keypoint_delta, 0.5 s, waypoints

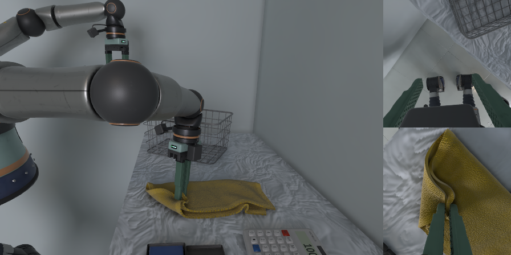R -18 336 595, -7 99 -9, 63 11 77, 7. L -257 89 935, 0 100 0, 76 0 -64, 80. Camera 361, 1 26 96, 100 -3 0

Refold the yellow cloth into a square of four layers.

R491484490509502510503499503 L500500500
